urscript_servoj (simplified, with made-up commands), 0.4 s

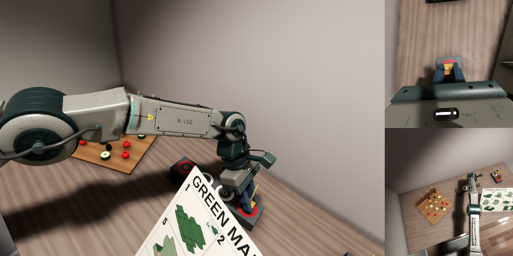R joints 22 76 -2 34 -29 59 -105, 734 -390 58, 4 -50 -87, -100 -8 0, 22. Torso joints 584. Base. Camera 363 -480 547, 61 51 -61, 68 -72 8
servoj([0.3886, 1.3213, -0.0337, 0.5868, -0.4996, 1.0348, -1.8278])
rq_move(203)
set_torso([0.584])
set_base([0.000, 0.000, 0.0000])

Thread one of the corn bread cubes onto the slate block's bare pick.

servoj([0.3888, 1.3355, -0.0341, 0.5786, -0.4994, 1.0304, -1.8249])
rq_move(206)
set_base([0.000, 0.000, -0.0003])
